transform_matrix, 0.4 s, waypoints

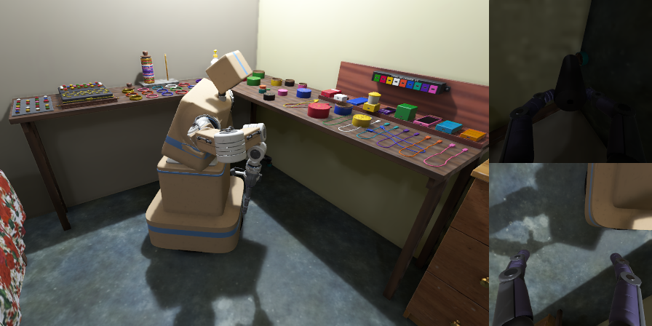R 299 -339 457, -14 0 -99, 0 100 0, 126, tips 0 -74 146, 0 74 147. L 349 660 143, 28 81 -52, -29 -45 -85, 43, tips 0 30 146, 0 -29 146. Base. Camera 352 -1247 1142, -6 87 -49, 100 9 3
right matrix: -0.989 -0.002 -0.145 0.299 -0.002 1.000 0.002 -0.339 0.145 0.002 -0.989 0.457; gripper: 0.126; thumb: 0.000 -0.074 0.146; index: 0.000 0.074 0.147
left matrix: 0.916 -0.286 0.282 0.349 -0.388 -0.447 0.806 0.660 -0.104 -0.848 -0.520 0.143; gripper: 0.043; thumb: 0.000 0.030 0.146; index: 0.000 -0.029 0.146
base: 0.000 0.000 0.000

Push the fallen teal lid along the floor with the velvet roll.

left matrix: 0.913 -0.286 0.291 0.355 -0.395 -0.443 0.805 0.667 -0.102 -0.850 -0.518 0.125; gripper: 0.028; thumb: 0.000 0.010 0.140; index: 0.000 0.000 0.135
